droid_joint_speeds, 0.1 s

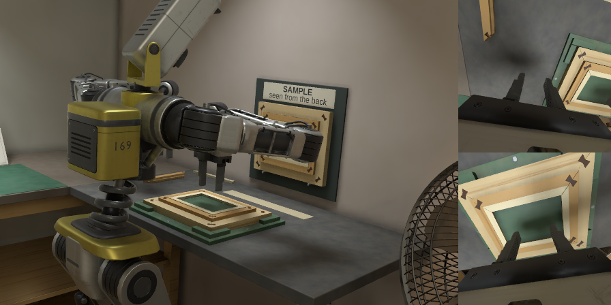R joints 81 17 -82 122 86 -99 104, 285 -8 963, 0 0 -100, 1 -100 0, 60. L joints 101 73 -93 132 -82 94 60, 322 264 1002, 0 0 -100, 1 -100 0, 40. Torso joints 415. Base. Camera -720 -1091 1339, 69 70 -19, 72 -69 7

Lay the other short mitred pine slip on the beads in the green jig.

[0.34, 1.09, 0.02, 0.59, 0.42, 0.17, -0.43, 0.46, 0.00, 0.00, 0.00, 0.00, 0.00, 0.00, 0.00, 0.64, 0.001, 0.000, 0.000, 0.00]
